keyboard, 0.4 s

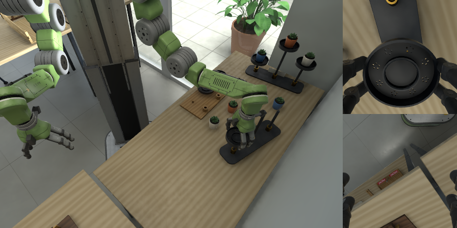R -458 689 396, 0 100 0, 97 0 23, 126, tips 18 -74 147, 18 74 147, -18 74 147, -18 -74 147. L 264 791 498, -1 100 1, 31 1 -95, 85, tips 19 53 147, 18 -48 147, -18 -48 147, -18 52 146. Base. Camera 930, -2 79 62, 100 2 0

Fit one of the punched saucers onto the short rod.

R> w1 L> d2 f13 s4 x15
